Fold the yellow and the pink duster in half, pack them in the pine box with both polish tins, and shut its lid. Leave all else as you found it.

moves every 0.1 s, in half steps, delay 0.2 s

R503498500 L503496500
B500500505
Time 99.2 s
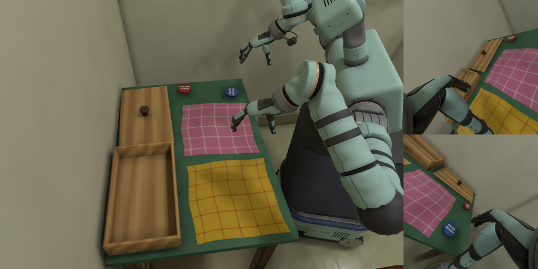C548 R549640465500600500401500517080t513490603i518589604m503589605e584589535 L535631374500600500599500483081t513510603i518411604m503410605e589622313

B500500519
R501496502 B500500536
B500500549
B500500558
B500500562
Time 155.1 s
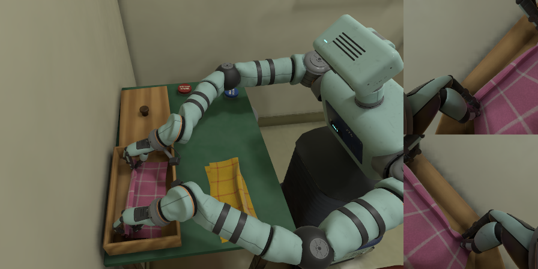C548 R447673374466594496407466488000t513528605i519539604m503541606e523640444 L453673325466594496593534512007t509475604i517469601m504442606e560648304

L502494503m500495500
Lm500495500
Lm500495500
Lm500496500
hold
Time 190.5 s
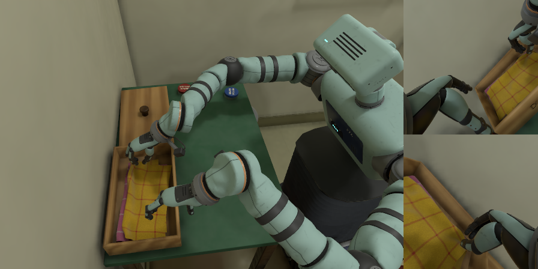C548 R455664370483599498402483488005t514532603i518549604m504551604e524632438 L487641320481598498597519512077t513506605i518419607m503415605e574632284

R502516499t499495502i500503502m500500501 L579482481502500489500
R502518499499500498500t500501500i500499500m500499500 L577484480500500490500
R502520499t500508497i500495498m500497499 L566486483501500492500
R502522499t500497501i500501500m500499500 L552490488501500492500
R503518500i500502501 L531492493
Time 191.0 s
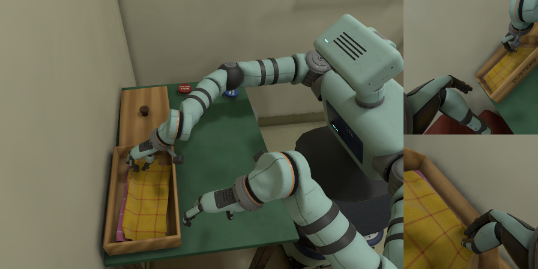C548 R455670368485599498402485488003t513533603i518548604m504550605e524635437 L508637315489599499599511513077t513507604i518419607m503415605e587627274

R502512503 L513494498
R502506503
hold
hold
hold
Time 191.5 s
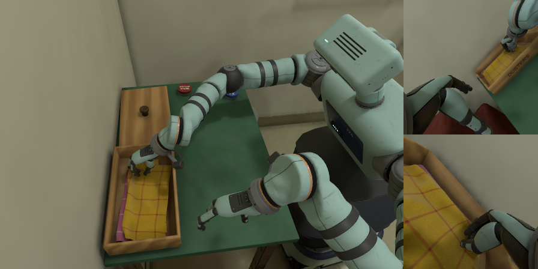C548 R455674368485599498402485488009t513529605i518550605m504550605e524637436 L512636313491600499599509513077t513507604i518418607m503415605e590625272

hold
hold
R502496503 L501496504
hold
hold
R502496503
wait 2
R502498503
R502500503
R498500504
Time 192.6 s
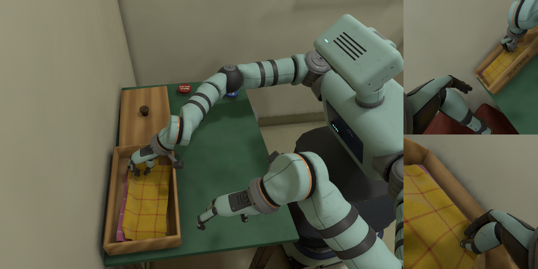C548 R455674368485599498402485488009t513529605i518550605m504550605e524637437 L512636314491600499599509512078t513507604i518418606m503415605e590625272

R495500506
R489500508
R482502510t499500500
R478500511
R476498512
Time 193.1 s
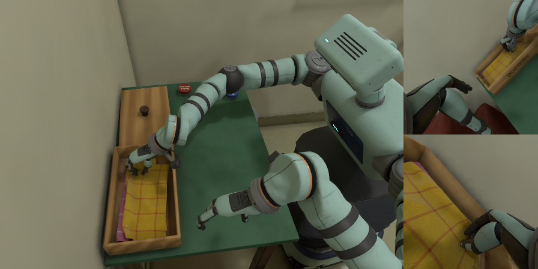C548 R452674369485599498402485488009t513528605i518550605m504550605e525637436 L512636314491600499599509513078t513507604i518418606m503415605e590625272

R478498511
R481498511
R487498509
R493496507t499501499
R498496504
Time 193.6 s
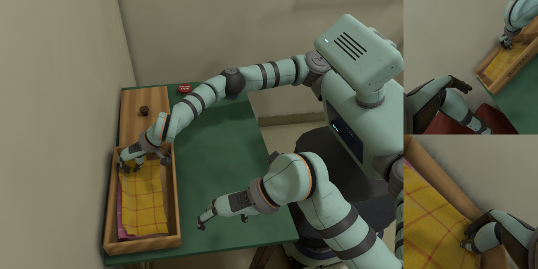C548 R446674371485599498402485488009t513528605i518550605m504550605e525637433 L512636314491600499599509513078t513507604i518417606m503415605e590625272

hold
hold
hold
Rt500499501m500501501
R508498501
R512500499m500502501
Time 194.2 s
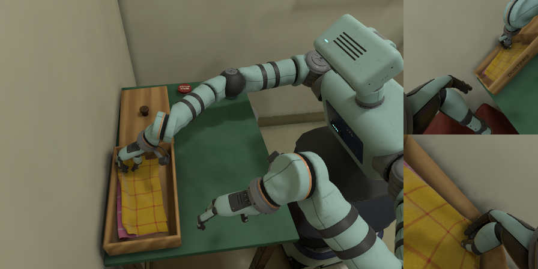C548 R445674372485599498402485488008t512529604i518550605m504549605e525637432 L512636314491600499599509512078t513507604i518417606m503415605e590625272

R519502496t501500500m500501500
R527502493t501499500
R530502491m500499499
R530502491500500500500t501497501m500499500
R530502491t501495501
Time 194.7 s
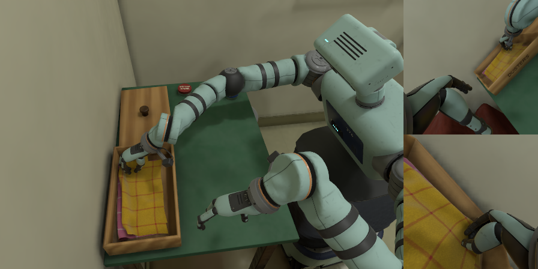C548 R449675370484599498402484488006t512532604i518550605m504551605e525638434 L512636314491600499599509512078t513507604i518417606m503415605e590625272

R529502492
R523502494t501493502
R515502497t501492502
R509502499
Rt501491503
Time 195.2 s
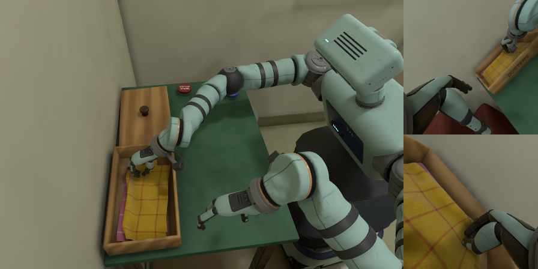C548 R455675368484599498402484488005t512532603i518550605m504550605e525638436 L512636314491600499599509512078t513507604i518417606m503415605e590625272

hold
Rt501490503
hold
R504498502t501489502
R506492501
R505478504t501490501
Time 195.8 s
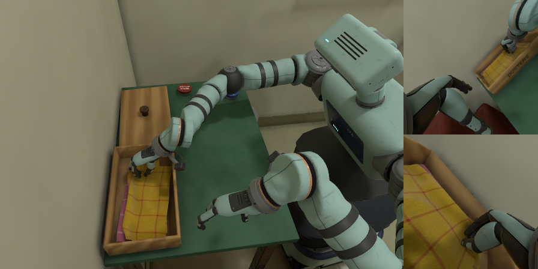C548 R456675367485599498402484488008t513530605i518550605m504550606e525638436 L512636314491600499599509513078t513507604i518417606m503415605e590625272

R506460505
R507458507t500502500
R506470505t499507499
R504484502
Rt499505499
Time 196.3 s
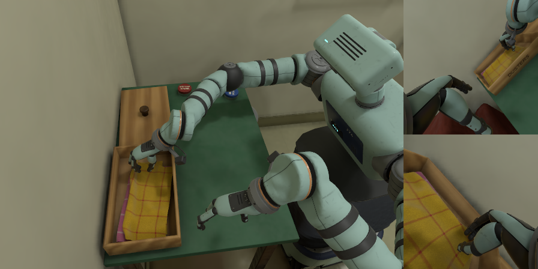C548 R457667368484599498402484488014t514523606i518550605m504550606e524635437 L512636314491600499599509513078t513507604i518417606m503415605e590625272

R504496502
hold
Ri500501500m500501500
R503498508500498500500t500494500i500506500m500507500
R506500515500496497500t500489500i500512500m500512500
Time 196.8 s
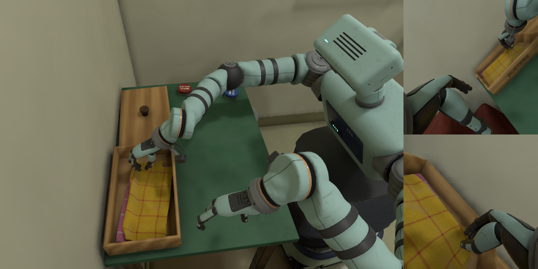C548 R457667368485599498402484488009t513528605i518550605m504550606e524635437 L512636314491600499599509512078t513507604i518417606m503415605e590625272

R508504526501490494500t500487500i500513500m500513500
R511506536501486492500i500509500
R512510538501486492500
R511512534501486492500
R509516523
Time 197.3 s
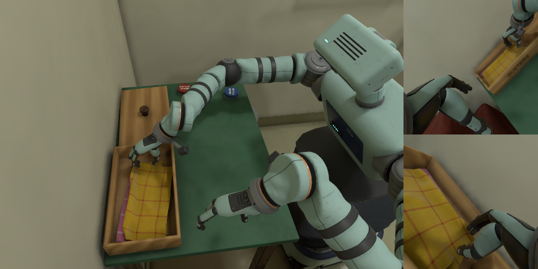C548 R459669375490599498403489478036t512515605i518564605m504564606e523636446 L512636314491600499599509512078t513507604i518417606m503415605e590625272

R505518511500496497500
R503518505
R502514503
R502510503
R504506502
